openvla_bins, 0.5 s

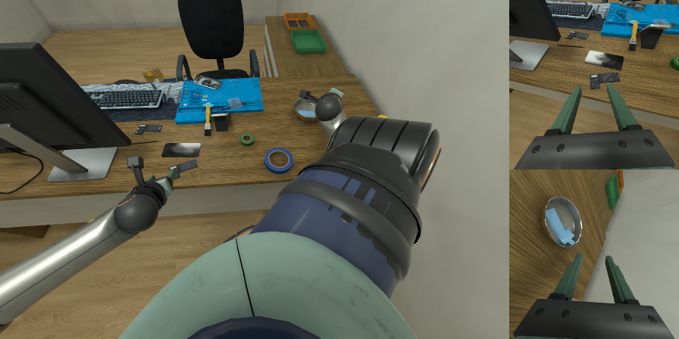R 280 -265 645, 38 -46 80, 38 -71 -59, 44. L -280 19 532, -28 -27 92, 93 -32 19, 49. Camera 599, 0 -50 -86

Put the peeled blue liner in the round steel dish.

126 129 122 129 127 130 140 128 128 128 128 128 128 156
